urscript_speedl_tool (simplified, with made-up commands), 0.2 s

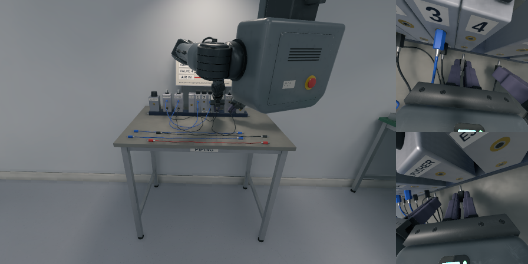R 240 433 1255, -39 77 50, 89 45 -1, 13. L 141 430 1257, 6 87 50, 100 -6 -1, 13. Base. Camera 504, 1 44 90, 100 -2 0

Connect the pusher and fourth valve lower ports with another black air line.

right: speedl(in_tool([0.008, 0.002, 0.010, 0.00, 0.00, 0.00]), a=5)
right: rq_move(254)
left: speedl(in_tool([0.007, -0.003, 0.013, 0.00, 0.00, 0.00]), a=5)
left: rq_move(255)
set_base([0.000, 0.000, 0.00])
